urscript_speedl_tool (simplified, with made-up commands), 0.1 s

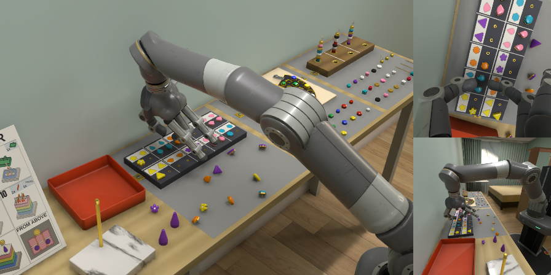R -58 879 1198, 14 97 18, 85 -3 -53, 19, tips 0 -22 158, 30 124 157, 0 21 160, -30 124 157. Base. Camera 939, 3 59 81, 100 -5 0

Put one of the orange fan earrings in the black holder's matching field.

speedl(in_tool([-0.012, -0.005, 0.021, 0.00, 0.00, 0.00]), a=5)
rq_move(222)
set_thumb([0.000, 0.000, 0.000])
set_index([0.000, 0.000, 0.000])
set_middle([0.000, 0.000, 0.000])
set_ring([0.000, 0.000, 0.000])
set_base([0.000, 0.000, 0.00])
